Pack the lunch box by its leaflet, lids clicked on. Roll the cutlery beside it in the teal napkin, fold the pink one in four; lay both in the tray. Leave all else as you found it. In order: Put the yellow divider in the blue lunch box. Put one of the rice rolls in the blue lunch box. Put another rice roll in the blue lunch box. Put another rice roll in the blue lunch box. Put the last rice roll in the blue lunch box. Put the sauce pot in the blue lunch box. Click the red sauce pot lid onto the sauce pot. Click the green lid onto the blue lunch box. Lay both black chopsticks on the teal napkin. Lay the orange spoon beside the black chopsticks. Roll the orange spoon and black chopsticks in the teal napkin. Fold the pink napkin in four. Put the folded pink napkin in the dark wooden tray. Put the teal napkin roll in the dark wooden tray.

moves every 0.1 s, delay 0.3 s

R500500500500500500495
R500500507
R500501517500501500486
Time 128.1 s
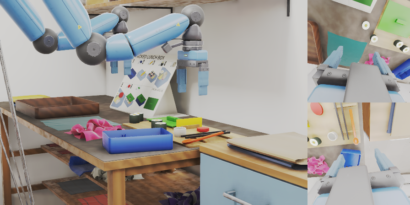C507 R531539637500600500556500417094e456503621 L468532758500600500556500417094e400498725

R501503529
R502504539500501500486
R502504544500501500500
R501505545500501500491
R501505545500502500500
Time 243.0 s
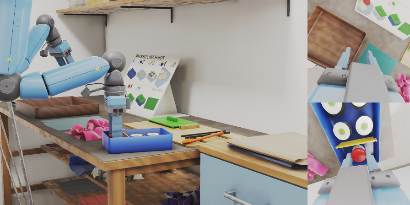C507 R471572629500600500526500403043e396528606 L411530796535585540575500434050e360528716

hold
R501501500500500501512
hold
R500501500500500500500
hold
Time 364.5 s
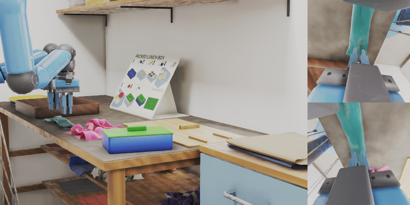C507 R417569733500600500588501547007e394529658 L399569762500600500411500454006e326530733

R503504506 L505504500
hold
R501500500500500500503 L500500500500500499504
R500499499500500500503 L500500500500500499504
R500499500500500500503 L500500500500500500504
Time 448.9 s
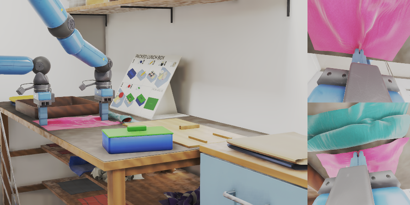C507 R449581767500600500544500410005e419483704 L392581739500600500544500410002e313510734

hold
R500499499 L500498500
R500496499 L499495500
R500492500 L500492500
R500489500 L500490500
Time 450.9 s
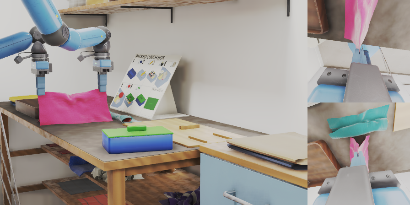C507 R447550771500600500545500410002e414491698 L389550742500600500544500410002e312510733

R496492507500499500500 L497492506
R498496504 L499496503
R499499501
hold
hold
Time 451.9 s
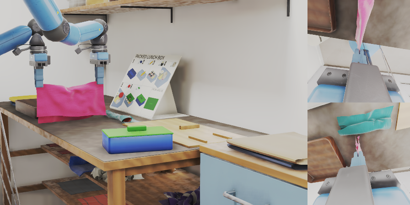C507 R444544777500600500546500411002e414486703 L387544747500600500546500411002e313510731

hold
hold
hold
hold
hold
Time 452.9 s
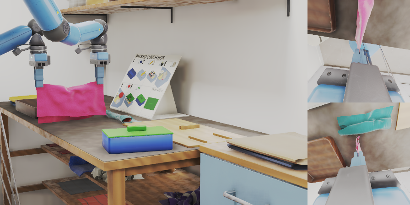C507 R444544777500600500546500411002e414487703 L387544747500600499546499411002e313510731

R514498474493503496500 L511498480492503496500
R512499474493503497500 L510498480493503497500
R511499476495503498500 L509499481495503498500
R511498477496503498500 L508499482497503498500
R511499477497503499500 L508499483497502499500
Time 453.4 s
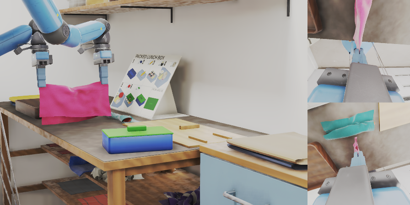C507 R451543764506599487542486410002e414489700 L392543737506599487542486410002e314510732

R511499477497502499500 L509499483497502499500
R510500477497502499500 L509499482497503499500
R510500478497503499500 L508499482498503499500
R510499477497503499500 L508499483498502499500
R511499477498502499500 L508499483497502499500
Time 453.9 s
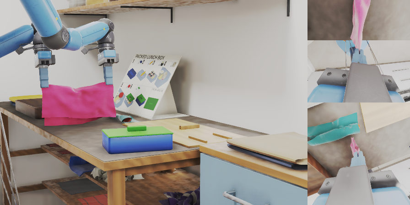C507 R457543752507598481537479409002e415493694 L397543728507598481537479409002e317511734

R510500477497502499500 L508499482497503499500
R510499478497503499500 L508499483497503499500
R508499483498502499500 L507499487
R506500488 L505499491498501499500
R503499495499501499500
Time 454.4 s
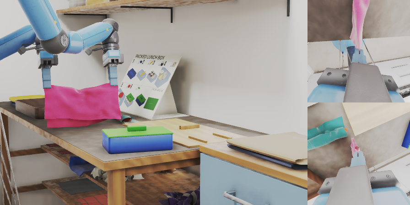C507 R463542739508597476532474409002e416497687 L402542718508597476532475409002e321511735

L500500499
R499500500
hold
R500500500
hold
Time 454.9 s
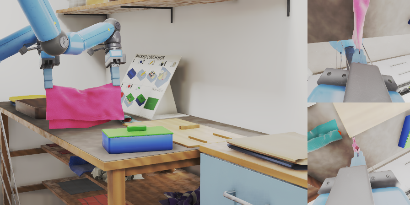C507 R465542735509596474530472409002e416498685 L403542714508596474530472409002e323511736

R500502500 L500502500501500500500
R499506501501500501500 L499506501
R499510501 L499510502501500500500
R499512502502500500500 L499513502502500500500
R498514504503500500500 L498514504503500501500
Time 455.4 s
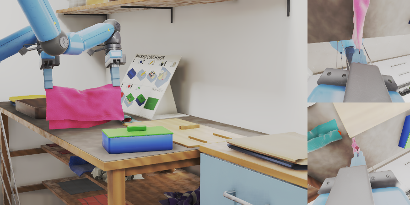C507 R465543735508596474530473409002e416498684 L403543714508596474530473409002e323511736

R497514506503500501500 L497514506503500501500
R496513509503500501500 L496513509503500501500
R496512511503500501500 L496512511503500501500
R495511512503500501500 L495511512503500501500
R495511512504500501500 L494511512503500501500
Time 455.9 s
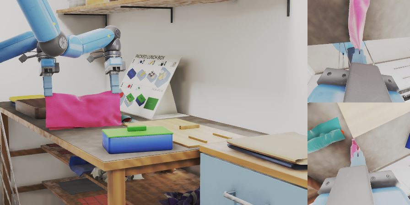C507 R464550737507597478530477407002e415499684 L402550717507597479531478408002e321511736

R495511512504500501500 L495512512503500501500
R495511512503500501500 L495512512503500501500
R495512512503500501500 L495511512504500501500
R495512513504500501500 L495511512504500501500
R495511512504500501500 L495511512503500501500
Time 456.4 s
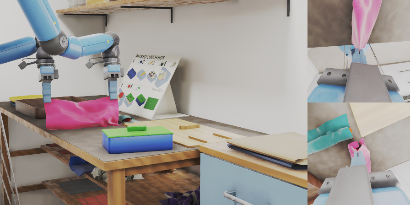C507 R461557744505599484531483406002e415498685 L400557724505599484531483406002e318511735

R495511512503500501500 L495511512503500501500
R494511512503500501500 L495511512503500501500
R495510511503500501500 L495510511503500501500
R496509510503500501500 L496510510503500501500
R496509511503500501500 L496510511503500501500
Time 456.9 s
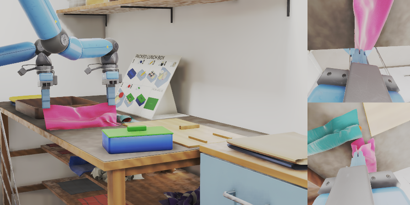C507 R458564751503599490531489405002e415497688 L397563730503599490532490406002e316511735

R495510511503500501500 L495509511503500500500
R496509511503500501500 L495509511503500500500
R496509511503500501500 L495510511503500501500
R495509511503500501500 L495510511503500501500
R495510511503500500500 L496510510503500501500
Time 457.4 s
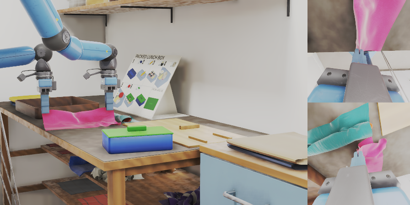C507 R456569757501600495531495405002e416494691 L394569736502600495532495405002e314510734

R496509510503500500500 L496510510503500501500
R496509510503500501500 L496508511503500501500
R496508510503500501500 L495508510503500501500
R496507510503500501500 L496507509
R496506508 L496506509502500501500
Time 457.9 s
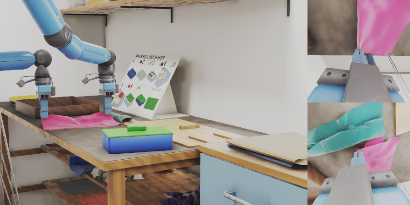C507 R453575763500600500531500405002e417492695 L392575742500600500532501405002e313510733

R496505509502500501500 L496506508503500501500
R496506509503500501500 L497506508
R497505507 L497505507502500500500
R498504504501500500500 L498503505502500501500
R499501503501500500500 L499501503
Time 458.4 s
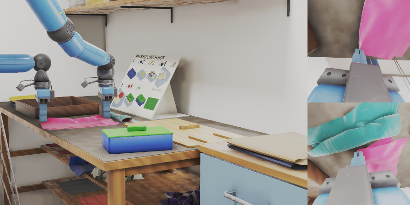C507 R451579768498600505531506405002e419486701 L390579748498600505531505405002e313510732

hold
L500500500
hold
R500500500500500500514
hold
hold
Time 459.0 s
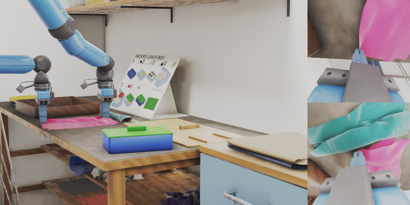C507 R450580770498600506531507405002e419485703 L389580749497600507531507405002e313510732

hold
hold
hold
hold
hold
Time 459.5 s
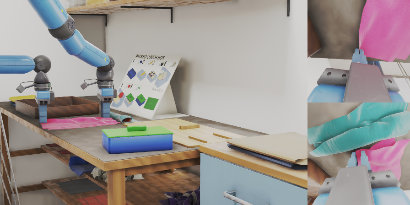C507 R450580770498600506531507405016e419485703 L389580749497600507531507405002e313510732

R500500501503500501504
R499499502506500502508
R499499502507500503500
R499499503508500503500
R498498505509500503500
R498498506509500503500
R498499507507500502500
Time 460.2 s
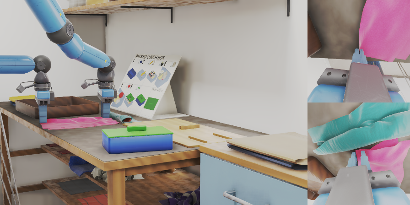C507 R450580771494598517531518406024e418490697 L389580749497600507531507405002e313510732

R497499508505500501500
R497500508
R497500507
R497500508
R497500508
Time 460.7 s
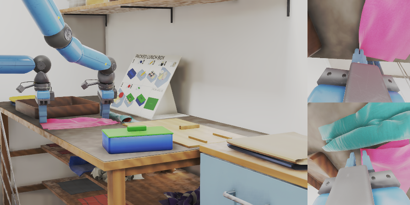C507 R449579774491596528530529409024e417492694 L389580749497600507531507405002e313510732

R497500507
R498499507
R498499507
R498498506500500500503
R499494504
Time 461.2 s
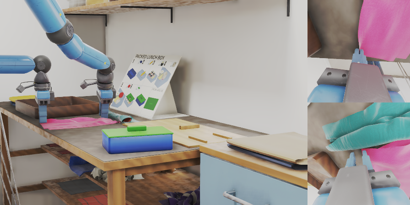C507 R448579778491596528530529409024e418489698 L389580749497600507531507405002e313510732

R499491502498500500504
R500486498496500499500
R502481495494500498504
R503479490493500497500
R504477488492500497500
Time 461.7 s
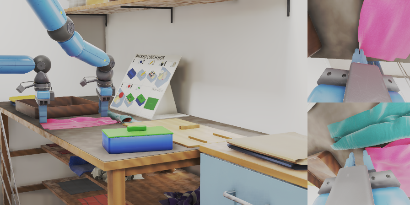C507 R447576781491596526530527408028e419486701 L389580749497600507531507405002e313510732

R502486491
hold
hold
hold
L500498497496500499500
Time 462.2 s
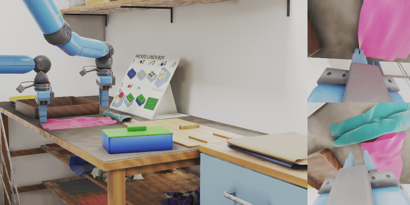C507 R448566776495599515531516406032e416490698 L389580749497600507531507405002e313510732

L501496494493500497500
L502496493
L502497493
hold
L501500499
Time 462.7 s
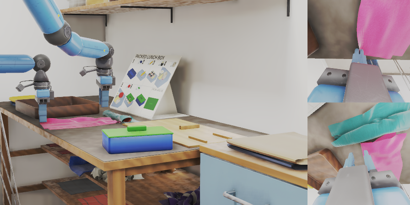C507 R448567776495599515531516406032e416490698 L390579747500600500532500405002e312510731

L501500500499500500500
L500500499
hold
hold
hold
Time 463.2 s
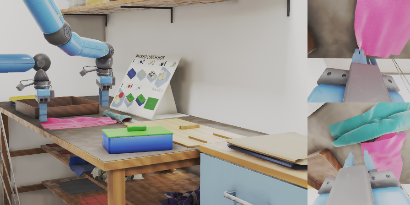C507 R448567776495599515531516406032e416490698 L390578746500600500532500405002e312510732

L500501500500500500516
hold
L500500500
hold
hold
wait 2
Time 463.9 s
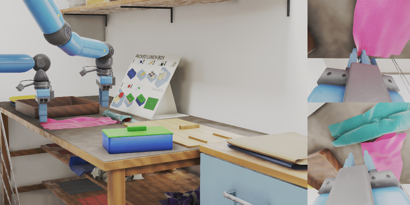C507 R448567776495599515531516406032e416490698 L390579746500600500532500405018e312510732

hold
L500497500500500500504
L500494499500500500511
L500491498
L500489496500501500512
L500490495500506500500
L500493494500512500500
L499495493500515500500
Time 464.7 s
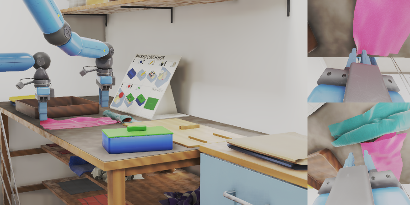C507 R448567776495599515531516406032e416490698 L390576746500600500532500405019e312510732

L499497492500516500500
L499497491500516500500
L500497491500517500500
L500497491500517500500
L500497491500516500500
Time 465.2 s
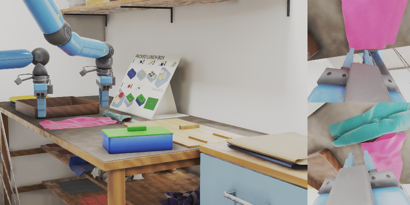C507 R448567776495599515531516406032e416490698 L390572742500600500510500401030e311510733

L499497492500516500500
L499498492500517500500
L500498491500517500500
L500499491500517500500
L500500491500516500500
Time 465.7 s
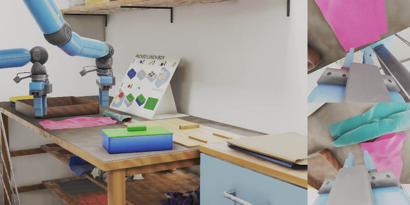C507 R448567776495599515531516406032e416490698 L390571738500600500479500402030e310509734

L500501491500516501500
L501502491500517500500
L502504491499517500500
L501505491499516500500
L501504491500516500500
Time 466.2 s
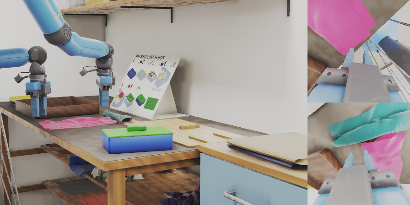C507 R448567776495599515531516406032e416490698 L390571733500600501449500414030e310509736

L501504491500517500500
L502505491500517500500
L501505491500516500500
L501504491500516500500
L501503493500513500500
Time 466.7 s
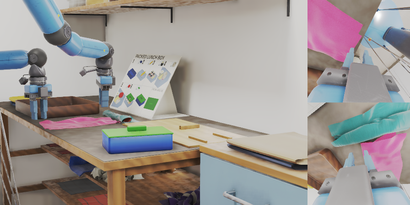C507 R448567776495599515531516406032e416490698 L391573728500600500424500435030e311510737

L501502496500509500500
L501501498
hold
hold
hold
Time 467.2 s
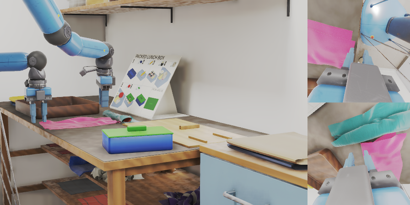C507 R448567776495599515531516406032e416490698 L391575724500600500410500457030e313510738

L501506498
L503511496
L503511496
L501508498
L500506499
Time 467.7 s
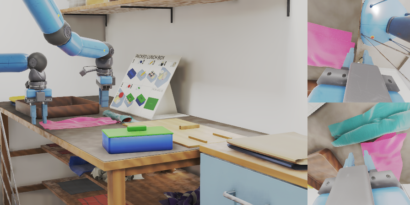C507 R448567776495599515531516406032e416490698 L392577723500600500409500458030e314510738

L500505499
L501503498
L502501496
L503501495
L503501495
